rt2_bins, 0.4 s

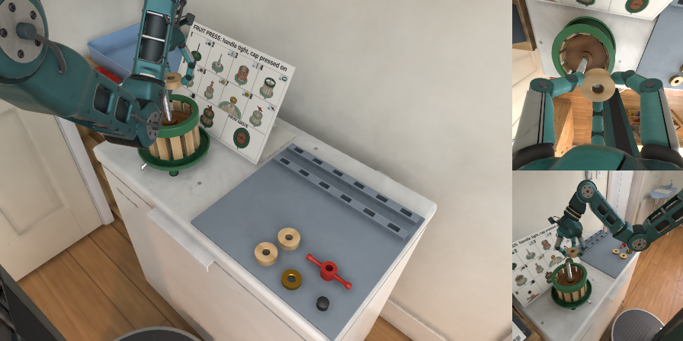R 411 339 277, 0 0 -100, -20 -98 0, 46, tips 0 -31 152, 28 16 152, -27 16 152. Base. Camera 88 -459 789, 42 57 -71, 81 -59 1

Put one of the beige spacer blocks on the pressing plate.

0 121 151 124 128 128 128 201 128 128 128 128 128 128 128 128 128 128 128 128
